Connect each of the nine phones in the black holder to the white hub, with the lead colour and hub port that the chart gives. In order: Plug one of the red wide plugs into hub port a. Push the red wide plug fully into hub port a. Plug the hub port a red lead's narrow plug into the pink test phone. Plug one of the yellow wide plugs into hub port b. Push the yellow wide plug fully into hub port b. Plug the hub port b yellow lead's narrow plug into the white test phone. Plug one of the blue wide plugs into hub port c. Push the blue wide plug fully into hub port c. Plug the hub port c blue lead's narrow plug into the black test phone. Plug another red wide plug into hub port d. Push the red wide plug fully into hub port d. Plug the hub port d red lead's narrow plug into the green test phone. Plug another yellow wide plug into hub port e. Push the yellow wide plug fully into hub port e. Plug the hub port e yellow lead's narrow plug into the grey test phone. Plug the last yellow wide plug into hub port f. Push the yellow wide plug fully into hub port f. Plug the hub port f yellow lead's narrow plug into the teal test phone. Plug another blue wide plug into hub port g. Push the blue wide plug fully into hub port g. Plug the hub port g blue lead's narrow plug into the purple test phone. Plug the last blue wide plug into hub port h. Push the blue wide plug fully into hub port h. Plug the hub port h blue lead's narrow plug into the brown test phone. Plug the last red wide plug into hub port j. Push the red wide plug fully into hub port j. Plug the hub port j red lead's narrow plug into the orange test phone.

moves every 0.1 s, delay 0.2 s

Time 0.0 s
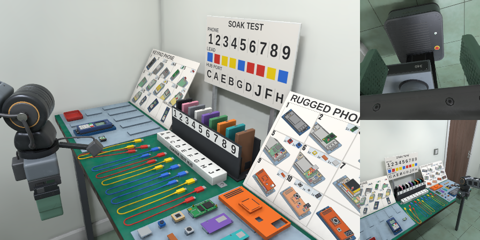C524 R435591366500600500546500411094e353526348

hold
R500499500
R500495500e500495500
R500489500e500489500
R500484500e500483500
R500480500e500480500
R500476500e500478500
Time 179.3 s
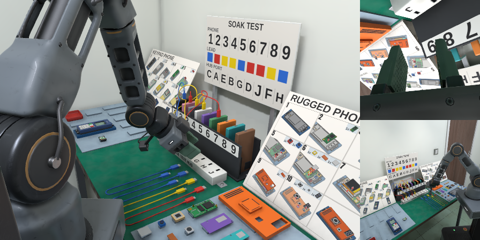C524 R509598427572564527480482596038e463488383

R500512500497486487500
R500511501498485487500
R500509501498486487500
R500507501498489489500
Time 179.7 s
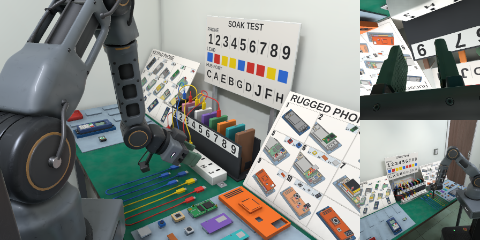C524 R509603427576551540457492590038e466495390

R500505501498492492500
R500503501499495496500
hold
hold
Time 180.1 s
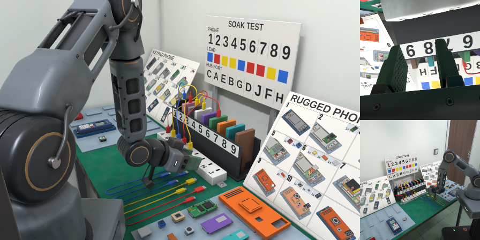C524 R509605428576543549446500584038e468500393

hold
R496520498498500503488
R491538497496500506500
R492537497496500506500
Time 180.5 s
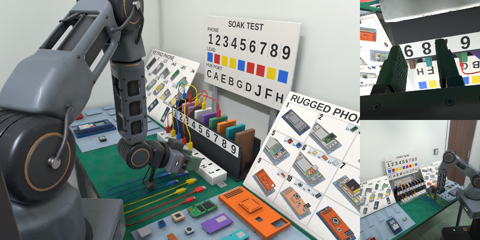C524 R508611427575546548446500584038e468502394

R497523499
R500513499
R500508500
hold
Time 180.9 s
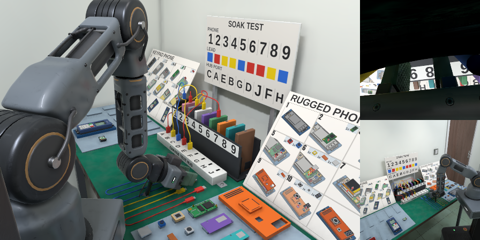C524 R507619427573550547446500584026e469510399

hold
R500503500499500501474
hold
hold
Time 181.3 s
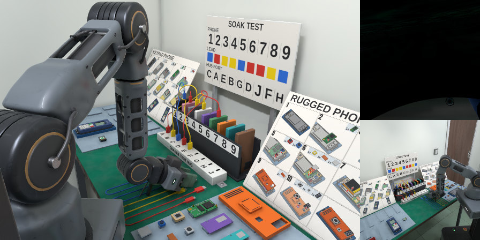C524 R507620427573549547446500584019e469511399

hold
hold
hold
R499486502499505507500
R499470504499511512500
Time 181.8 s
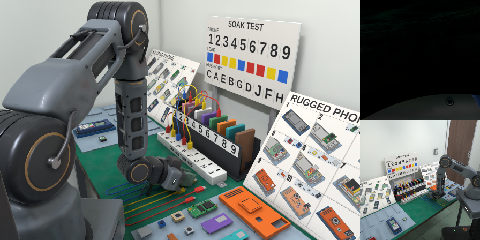C524 R507620427573550546446500584015e469510399

R498461505499514514500
R498465506499515514500
R498470508500515514500
R498475510501514513500
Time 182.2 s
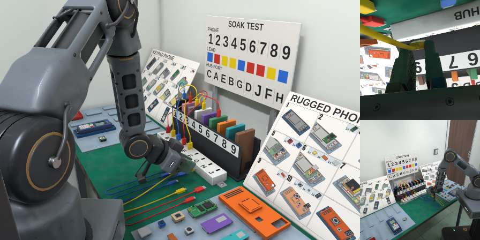C524 R506607429570563533463494592015e464494389

R498479511502514513500
R499482512502515514500
R499486512503515514500
R499489513504514513500
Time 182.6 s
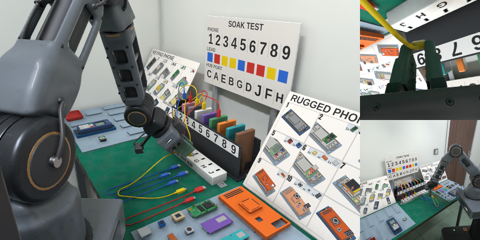C524 R505596434560577519488486598015e462486382

R500492513505514513500
R501495512505514514500
R501498511506513514500
R501499511507513514500
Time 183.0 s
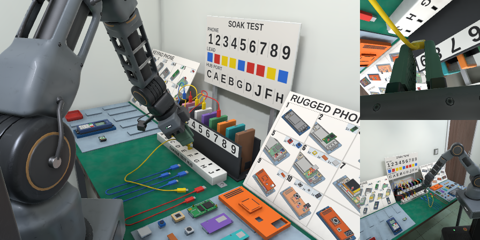C524 R505593438550586514508480598015e463485381

R501501511507513513500
R501502511507512514500
R502504510508512514500
R503504509509512514500
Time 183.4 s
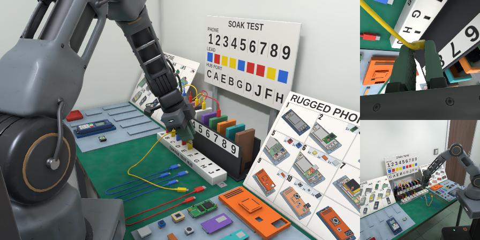C524 R506594443534593515530474592015e466487381

R503506509509511514500
R503507509508511514500
R504508508508511514500
R504508508509510515500
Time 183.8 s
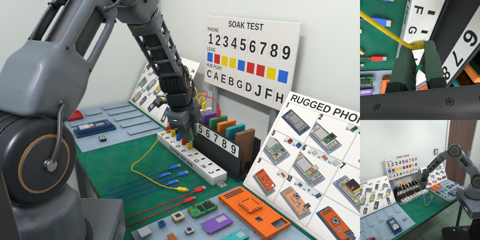C524 R507596447518596521551472582015e471489382

R504508507510510515500
R504509506510510515500
R504510506509509515500
R505511505509509515500
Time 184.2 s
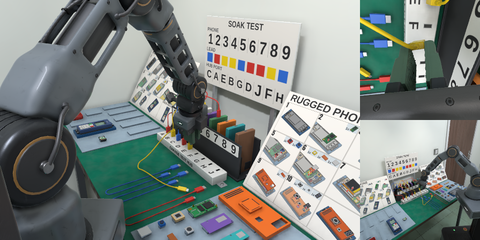C524 R508600450501595532568475569015e477493383

R505511505509509515500
R505511504509509515500
R505512504507507511500
R506512504504504507500
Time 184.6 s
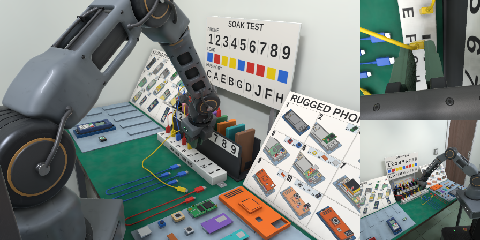C524 R510604452486589544581484557015e483498383

R503508503
hold
hold
hold
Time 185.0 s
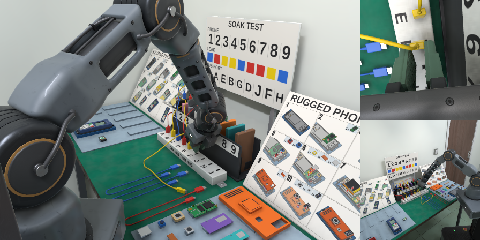C524 R512608453482586548583487554015e486502384

R502505500
R504509500
R504509501
R502505501
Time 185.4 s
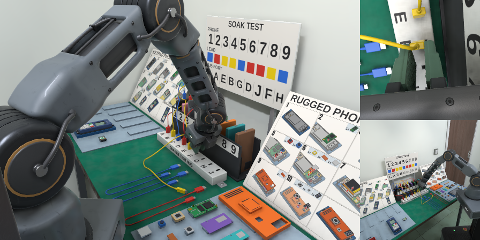C524 R513610453482586548583487554015e487503385

R499504501
R498503501
R499504500
R499506500
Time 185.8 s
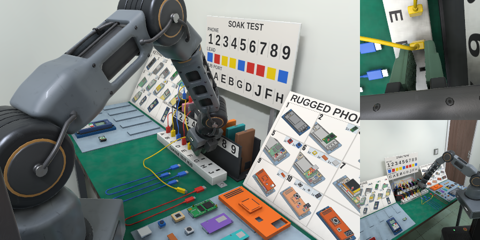C524 R513611454483586548583487554015e488505386

R499507500
R499508499
hold
hold
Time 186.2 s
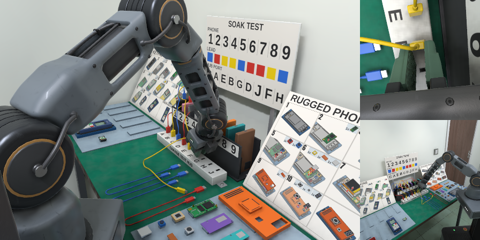C524 R513612454482585549583486554015e488505386

R498504499
R498502499499500500510
R498502499499500500508
hold
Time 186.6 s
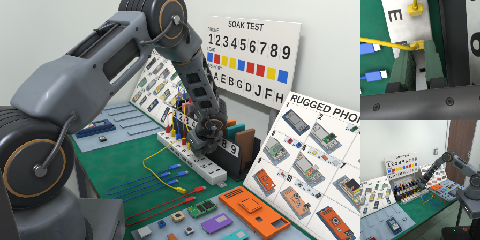C524 R513612454483585549584486553015e488505386

hold
hold
R500499500
R500498502
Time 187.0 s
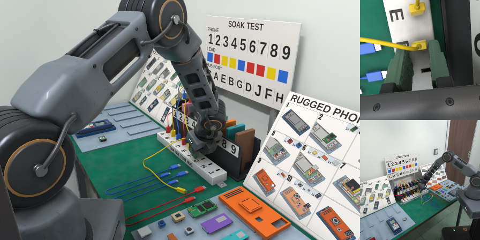C524 R513613453483586548583487554023e488505386

R496490507502500496500
R492482512504500493500
R491481513504500495500
R494486510502500498486
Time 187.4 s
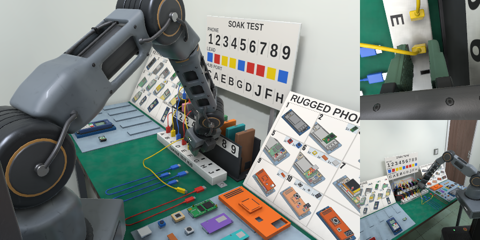C524 R510608457488585551582480553023e485502386

hold
R500498502
R501502501
R503503501
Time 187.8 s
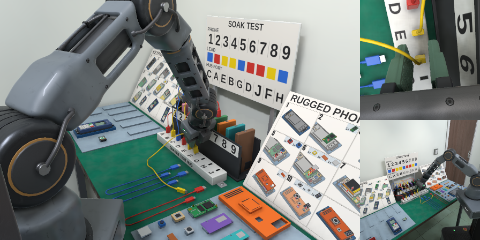C524 R510605459488584552582479553010e483500386

R502505501
R502506501
R501509501
R501511501499500500500
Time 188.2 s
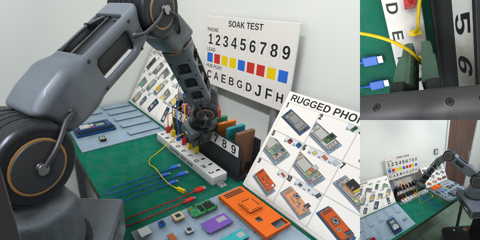C524 R511606459488584553582479553008e484502386

R500513501
R499511502
hold
R499511502
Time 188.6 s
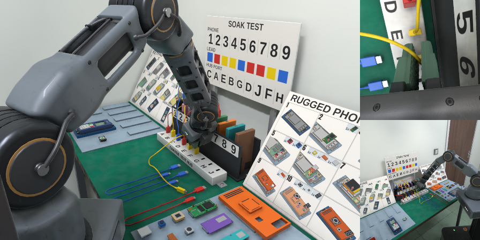C524 R511608459488585552582479553008e484503387

hold
hold
R499504501500500500520
R498497500
R499491495
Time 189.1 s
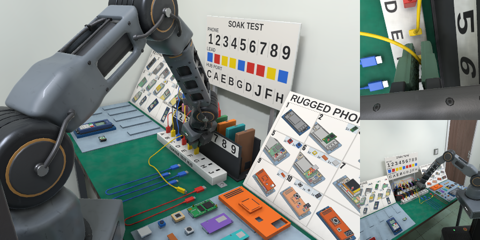C524 R510608459489585552582479553008e484502387

R498486487499499500522
R494485479492498501500
R489486474485496502500
R488489470482495501500
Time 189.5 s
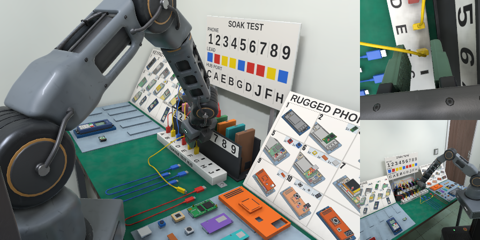C524 R509603454487587548582482555032e482497383

R490492467481494498500
R492496466481493495500
R494498468482493493500
R495500470483493491500
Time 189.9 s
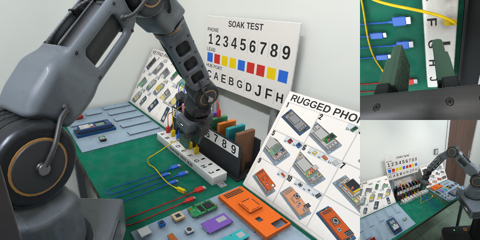C524 R505599441487596523576495565032e478491380

R496501472484493490500
R496503475484493488500
R497503478485494487500
R498504481486495486500
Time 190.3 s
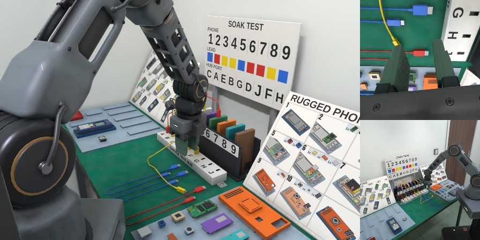C524 R503600429500600500569500572032e474488379

R498504482487495485500
R498504485487495484500
R498504487487496484500
R498505489488497484500
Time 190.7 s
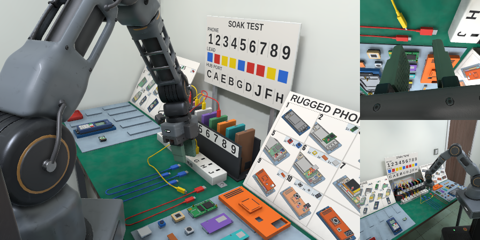C524 R503601421522596482563500577032e469488381

R498506490488497485500
R498506492488497484500
R498506493488497484500
R498506494488497484500
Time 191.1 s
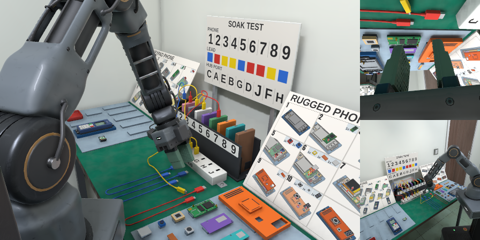C524 R502603417544584468559499580032e465492387

R498507496488498484500
R498508497488498484500
R498507498489498485500
R498506499491498487500
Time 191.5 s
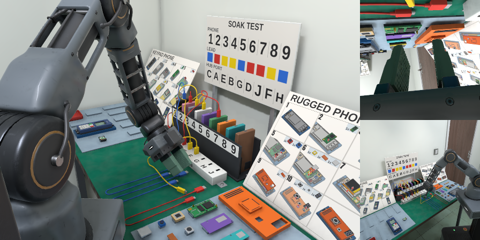C524 R501606415563565457556499583032e461500395

R498505500493499490500
R499503500496500495500
hold
hold
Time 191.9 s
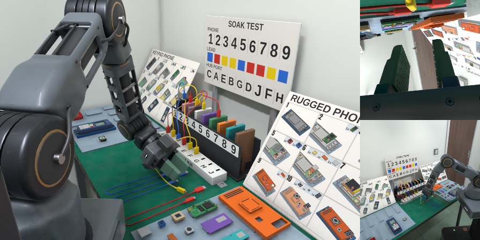C524 R501608415572550453555500584032e458508401

hold
R499516501500499500490
R498531501
R498531501
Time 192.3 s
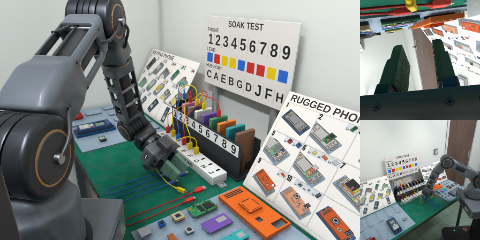C524 R500612415573550453555500584032e458509402

R499520501
R500511500
R501506500
R501504500500500500478
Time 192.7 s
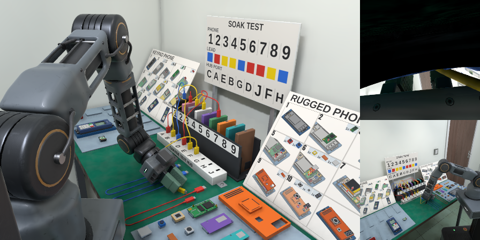C524 R500620415573550453554500584022e458517405

hold
hold
hold
hold
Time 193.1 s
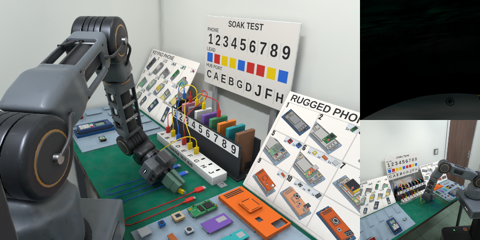C524 R500620415573549452555501584007e458518405

hold
R502492502502500501500
R503481502503501501500
R502471500508506500500
R501469499512510499500
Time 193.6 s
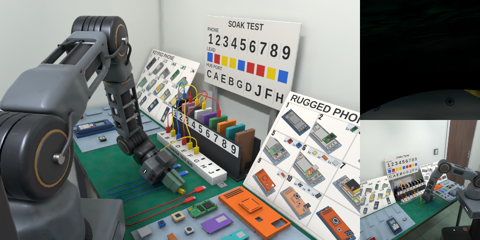C524 R500616416572551453555499583007e458514404

R501469501514512499500
R502470501514513499500
R502470500514513499500
R502471501515513499500
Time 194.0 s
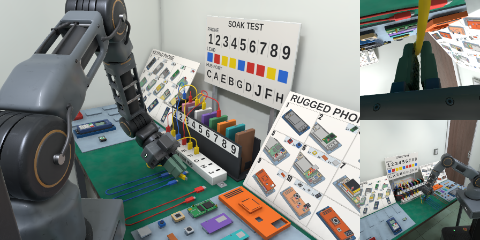C524 R501605416566558453566485574007e460501396

R502473501515513499500
R502474500514513499500
R502474501514513499500
R502474501515513499500
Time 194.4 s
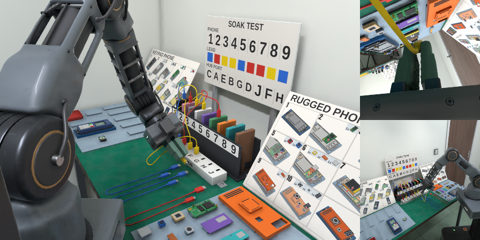C524 R501592416557569455579469553007e460491388

R502475501515512499500
R502476501515512500500
R502477501514513500500
R504478502514513499500
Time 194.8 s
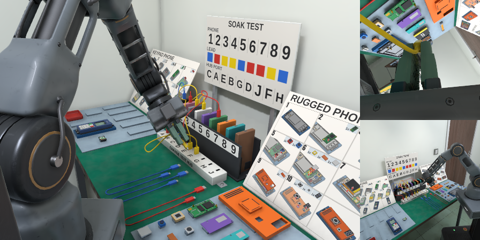C524 R502581416550578461586459529007e460483378

R506480504514512499500
R508482505515512499500
R509483506515513499500
R510485507515513499500
